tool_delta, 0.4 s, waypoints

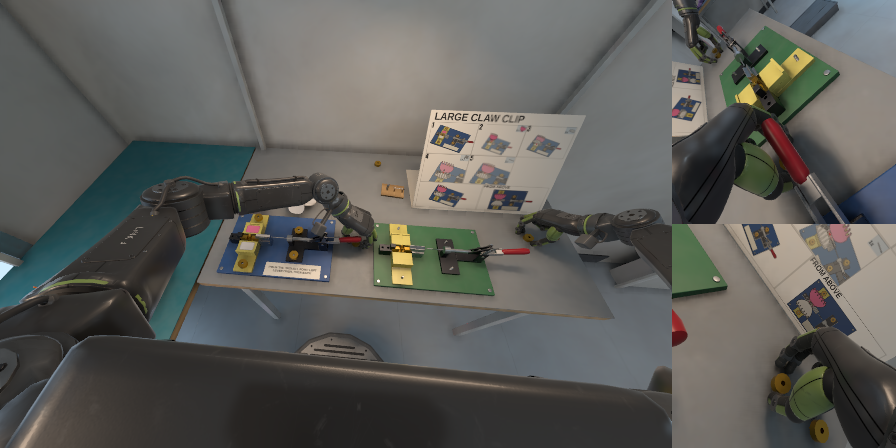R 593 597 352, 0 100 0, -38 0 93, 31, tips 15 25 124, 24 72 125, 7 71 125, -10 40 66, -22 39 60. L 63 597 335, 0 100 0, -97 0 24, 31, tips 15 -23 124, 24 -69 125, 6 -70 125, -10 -40 66, -21 -39 59. Base. Head 5 56. Camera 612, 0 83 56, 100 0 0

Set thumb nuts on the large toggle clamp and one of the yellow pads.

R499498499500500500506t501494501i500499500m500499500r500500499l500500500 L500501499499500500505t500501500i500497500m501498500r500500500l499500500 B500500500
